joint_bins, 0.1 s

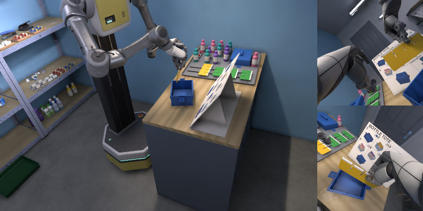R joints 56 32 -71 115 36 -75 68, 561 40 1055, -13 5 -99, 89 45 -9, 0, tips 18 45 134, 18 58 135, 7 48 69, -11 45 61. L joints -8 27 -48 120 -72 -65 78, 478 186 1054, 72 23 -65, -65 -8 -75, 38, tips 13 -14 128, 17 -88 129, 7 -47 79, -11 -43 70. Torso joints 911. Base. Camera 1274 -843 1700, -57 54 -62, 75 66 -11

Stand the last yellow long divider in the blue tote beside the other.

121 128 122 126 110 138 125 0 128 128 128 128 128 128 128 128 128 128 128 128 124 136 134 133 146 129 126 92 128 128 128 128 128 128 128 128 128 128 128 128 128 128 128 128
